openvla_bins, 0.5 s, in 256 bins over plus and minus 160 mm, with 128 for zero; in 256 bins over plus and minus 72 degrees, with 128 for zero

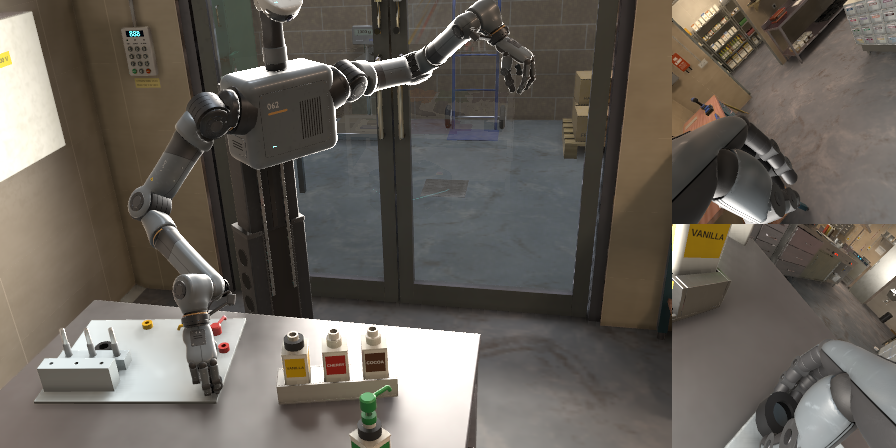R -288 368 1616, 7 90 44, 18 42 -89, 40, tips 16 15 124, 26 71 125, 6 71 125, -13 40 67. L 500 -378 1919, 7 90 44, -87 -16 46, 5, tips 17 -36 124, 24 -57 125, 6 -57 125, -13 -40 67. Base. Camera 1906, -7 -90 -43

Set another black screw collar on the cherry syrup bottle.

128 114 121 128 123 126 58 129 139 126 127 125 127 128 123 126 128 128 124 128 128 128 128 128 128 13 128 128 128 128 128 128 128 128 128 128 128 128 128 128 128
